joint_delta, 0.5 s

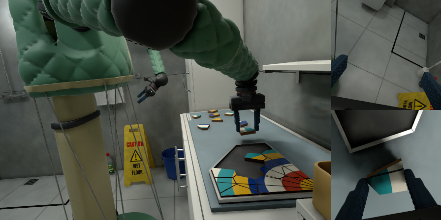R joints 67 44 -93 111 -113 78 -24, 661 -149 64, 0 0 -100, -100 -5 0, 54. L joints 7 97 -72 141 91 -77 63, 65 434 122, -82 -14 -55, -29 94 20, 110. Torso joints 859. Camera 516 -877 305, -20 96 -20, 98 18 -11

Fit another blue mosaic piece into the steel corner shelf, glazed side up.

R478655516587500480632490 L500500500498501499498500
